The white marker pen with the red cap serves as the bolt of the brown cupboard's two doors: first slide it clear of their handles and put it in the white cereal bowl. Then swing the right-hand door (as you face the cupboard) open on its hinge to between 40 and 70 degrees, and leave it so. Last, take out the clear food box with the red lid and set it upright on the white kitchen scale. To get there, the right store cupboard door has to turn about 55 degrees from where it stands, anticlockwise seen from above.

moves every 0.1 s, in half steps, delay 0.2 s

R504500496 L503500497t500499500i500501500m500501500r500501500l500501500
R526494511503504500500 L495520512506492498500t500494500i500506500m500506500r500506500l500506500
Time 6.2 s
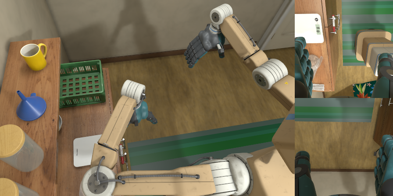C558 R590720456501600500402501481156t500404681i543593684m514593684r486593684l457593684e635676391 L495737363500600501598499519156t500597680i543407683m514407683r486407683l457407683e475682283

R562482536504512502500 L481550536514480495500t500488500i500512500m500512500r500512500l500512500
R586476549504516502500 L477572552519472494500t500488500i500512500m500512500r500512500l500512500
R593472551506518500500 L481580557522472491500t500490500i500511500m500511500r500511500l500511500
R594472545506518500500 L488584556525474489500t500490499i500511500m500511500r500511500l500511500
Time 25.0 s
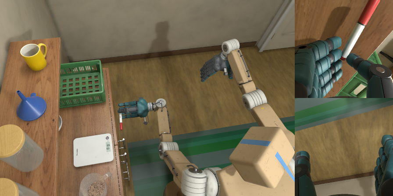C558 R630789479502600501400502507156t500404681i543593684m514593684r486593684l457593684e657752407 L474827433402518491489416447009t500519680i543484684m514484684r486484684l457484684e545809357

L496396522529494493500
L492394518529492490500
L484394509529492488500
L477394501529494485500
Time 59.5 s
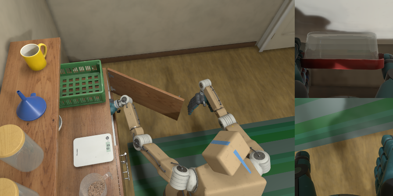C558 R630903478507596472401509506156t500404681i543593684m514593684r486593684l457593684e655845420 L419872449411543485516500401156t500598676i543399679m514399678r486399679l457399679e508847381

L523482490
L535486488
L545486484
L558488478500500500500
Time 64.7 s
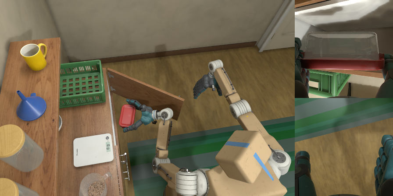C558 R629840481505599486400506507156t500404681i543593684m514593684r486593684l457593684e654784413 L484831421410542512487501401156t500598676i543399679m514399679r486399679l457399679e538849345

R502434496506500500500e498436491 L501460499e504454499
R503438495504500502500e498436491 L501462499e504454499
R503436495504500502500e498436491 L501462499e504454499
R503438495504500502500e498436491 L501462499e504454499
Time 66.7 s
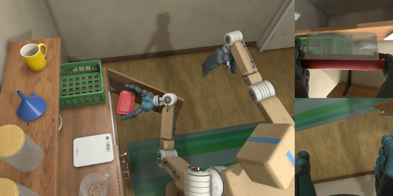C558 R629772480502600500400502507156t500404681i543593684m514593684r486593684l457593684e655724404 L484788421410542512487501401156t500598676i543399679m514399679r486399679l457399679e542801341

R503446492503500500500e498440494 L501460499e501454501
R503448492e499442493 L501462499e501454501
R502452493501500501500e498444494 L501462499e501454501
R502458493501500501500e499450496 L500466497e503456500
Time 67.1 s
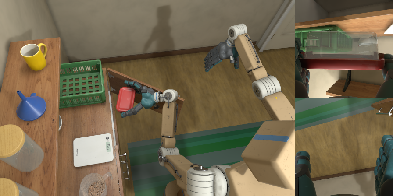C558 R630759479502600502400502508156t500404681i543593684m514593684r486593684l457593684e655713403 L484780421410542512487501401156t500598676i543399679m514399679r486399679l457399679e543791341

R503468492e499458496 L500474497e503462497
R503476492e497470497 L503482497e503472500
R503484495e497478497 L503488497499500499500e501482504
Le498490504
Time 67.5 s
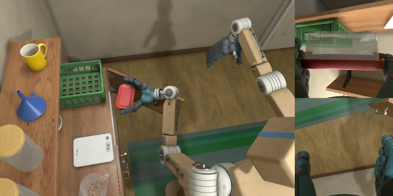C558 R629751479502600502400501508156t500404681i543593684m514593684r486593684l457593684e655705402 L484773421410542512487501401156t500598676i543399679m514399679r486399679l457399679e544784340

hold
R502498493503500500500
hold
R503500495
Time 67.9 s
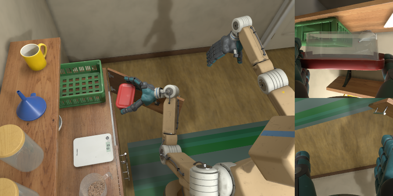C558 R629749479502600502400502508156t500404681i543593684m514593684r486593684l457593684e655704402 L484772421411543512487500401156t500598676i543399679m514399679r486399679l457399679e543783340

hold
hold
L492502485500498503500
L478506466500496503500
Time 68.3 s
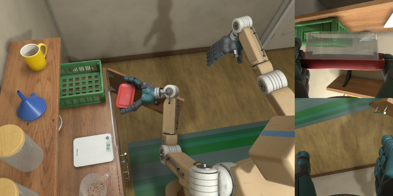C558 R629749479502600503400501508156t500404681i543593684m514593684r486593684l457593684e656705402 L484772421411543512487500401156t500598676i543399679m514399679r486399679l457399679e543783340

L463512447
L456514435501496501500
L452516431
L449516430
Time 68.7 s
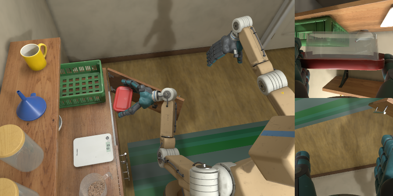C558 R630749479502600503400501508156t500404681i543593684m514593684r486593684l457593684e656705402 L478774412410542510489500401156t500598676i543399679m514399679r486399679l457399679e537786331

L449516428
L450514429500496500500
L450516429
L450516429
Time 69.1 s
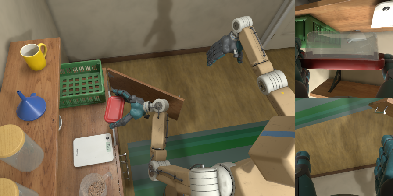C558 R629749479502600503400501508156t500404681i543593684m514593684r486593684l457593684e656705402 L467778397410541510490501401156t500599676i543399679m514399679r486399679l457399679e524787315

L449516428497496500500
L450516429
L452516431500496500500
L453516432500496500500
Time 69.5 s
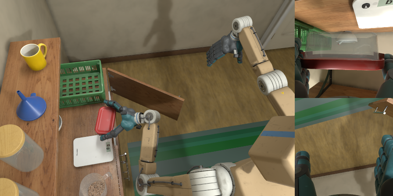C558 R629749479502600503400501508156t500404681i543593684m514593684r486593684l457593684e656705402 L455781381409542507492500400156t500599676i543399679m514399679r486399679l457399679e510782297

L457514437499496499500
L461512444
L466510450500496500500
L470510454500496500500
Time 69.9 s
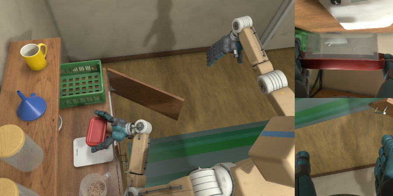C558 R629749479502600503400501508156t500404681i543593684m514593684r486593684l457593684e656705402 L444785367409542505495500400156t500599676i543399679m514399679r486399679l457399679e498772281

L474508459
L475508463499496499500
L485504474
hold
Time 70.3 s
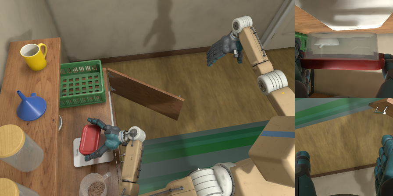C558 R629749479502600503400501508156t500404681i543593684m514593684r486593684l457593684e656705402 L437787357409542503497500400156t500599676i543399679m514399679r486399679l457399679e493763272

hold
L503500500
hold
hold
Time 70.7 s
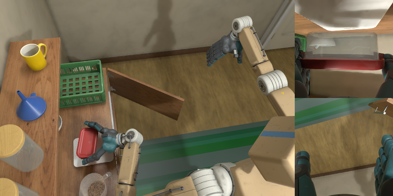C558 R629749479502600503400501508156t500404681i543593684m514593684r486593684l457593684e656705402 L435787355409542502498500400156t500599676i543399679m514399679r486399679l457399679e492762271

L502516493
L503530489
L502534487
L503528492
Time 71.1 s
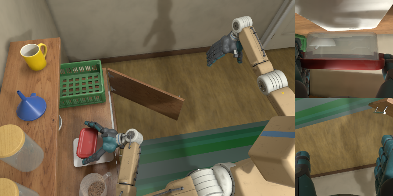C558 R629749479502600503400501508156t500404681i543593684m514593684r486593684l457593684e656705402 L435790354409542502498500400156t500599676i543399679m514399679r486399679l457399679e494764270

L503522495
L503518497
hold
hold
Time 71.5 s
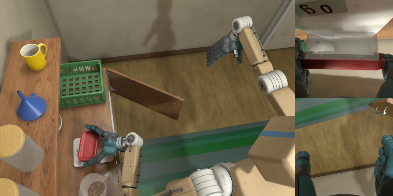C558 R629749479502600503400501508156t500404681i543593684m514593684r486593684l457593684e656705402 L435796353409542502498500400156t500599676i543399679m514399679r486399679l457399679e497768269

hold
Lt500497503i500492496m500492496r500492496l500492496
Lt500498503i500489494m500489494r500489494l500489494
Lt500495504i500489494m500489494r500489494l500489494
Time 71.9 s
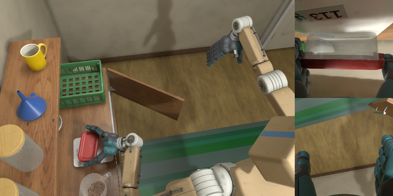C558 R629749479502600503400501508156t500404681i543593684m514593684r486593684l457593684e656705402 L436797353409542502498500400156t500599676i543399679m514399679r486399679l457399679e497768269

Lt500495504i500489493m500489493r500489493l500489493
Lt500500501
Lt500508496i500499499m500499499r500499499l500499499
Lt500514493i500503502m500503502r500503502l500503502
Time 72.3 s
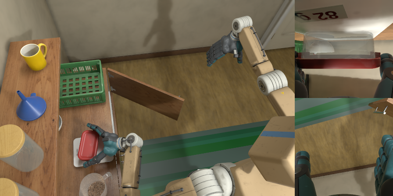C558 R629749479502600503400501508156t500404681i543593684m514593684r486593684l457593684e656705402 L436797353409542502498500400156t500596680i543385671m514385671r486385671l457385671e497768269

Lt500511494i500504503m500504503r500504503l500504503
L501500499501500501500t500506497i500503503m500503503r500503503l500503503
Lt500504498i500503503m500503503r500503503l500503503
Lt500502499i500502502m500502502r500502502l500502502
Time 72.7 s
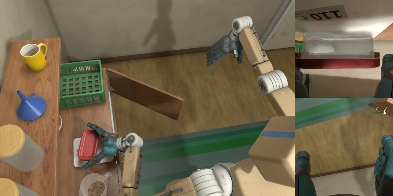C558 R629749479502600503400501508156t500404681i543593684m514593684r486593684l457593684e656705402 L436796353409542502498500400156t500607675i543387672m514387672r486387672l457387672e497768269

L503500497t500502499i500500501m500500501r500500501l500500501
Li500499500m500499500r500499500l500499500
hold
hold
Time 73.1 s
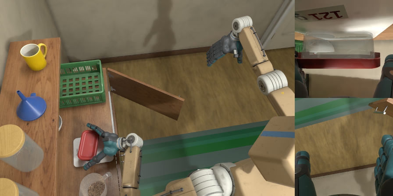C558 R629749479502600503400501508156t500404681i543593684m514593684r486593684l457593684e656705402 L436797353409542502498500400156t500609673i543388674m514388674r486388674l457388674e497768269

L502500496
hold
hold
hold
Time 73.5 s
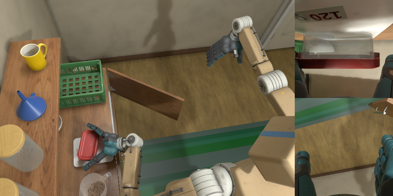C558 R629749479502600503400501508156t500404681i543593684m514593684r486593684l457593684e656705402 L436797353409542502498500400156t500610673i543387674m514387674r486387674l457387674e497768269

L514478498
L526454499
L531444499
L530442498
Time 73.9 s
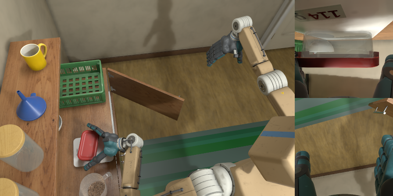C558 R629749479502600503400501508156t500404681i543593684m514593684r486593684l457593684e656705402 L437793353409542502498500400156t500610673i543387674m514387674r486387674l457387674e496766269

L530430498
L531420496
L531410496497500500500t500499500
L529410496
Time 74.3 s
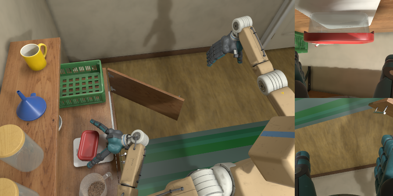C558 R629749479502600503400501508156t500404681i543593684m514593684r486593684l457593684e655705402 L444779353409542503497501400156t500610673i543387674m514387674r486387674l457387674e488756270

L517442498
L506480498
Lt500498502
hold
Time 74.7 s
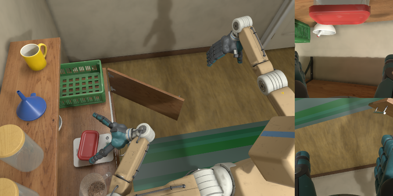C558 R630749479502600503400501508156t500404681i543593684m514593684r486593684l457593684e656705402 L449764353409542503497500400156t500608673i543387674m514387674r486387674l457387674e481743273

Lt500499501
Lt500501499
hold
hold
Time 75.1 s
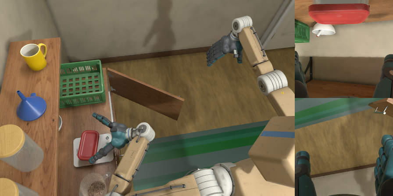C558 R629749479502600503400501508156t500404681i543593684m514593684r486593684l457593684e656705402 L448764353409542502497500400156t500607674i543387674m514387674r486387674l457387674e481743273

hold
Lt500500501
Lt500499501
Lt500500501
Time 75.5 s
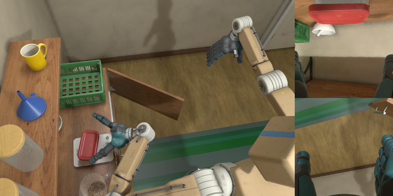C558 R629749479502600503400501508156t500404681i543593684m514593684r486593684l457593684e656705402 L448764353409542502497500400156t500609673i543387674m514387674r486387674l457387674e481743273

hold
Lt500501500
hold
hold
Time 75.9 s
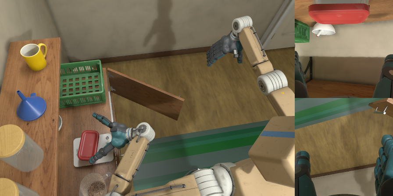C558 R629749479502600503400501508156t500404681i543593684m514593684r486593684l457593684e656705402 L448764353409542502497500400156t500609673i543387674m514387674r486387674l457387674e481743273

hold
hold
hold
hold
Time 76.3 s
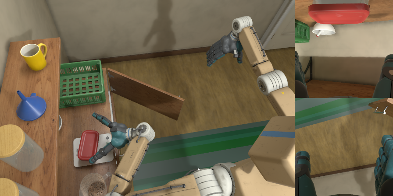C558 R629749479502600503400501508156t500404681i543593684m514593684r486593684l457593684e656705402 L448764353409542502497500400156t500609673i543387674m514387674r486387674l457387674e481743273

done
